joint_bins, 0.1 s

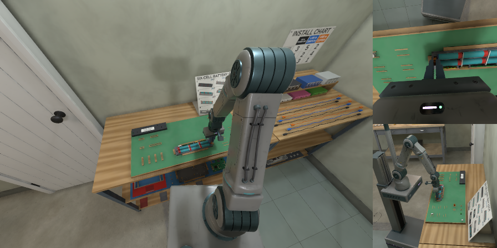R joints 3 24 1 130 -5 25 -12, 436 -16 69, 1 -3 -100, -25 97 -3, 5. Torso joints 551. Base. Camera 2 149 720, 66 -1 -75, -2 -100 0

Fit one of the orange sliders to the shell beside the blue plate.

128 129 128 128 128 127 129 1 128 128 128 128
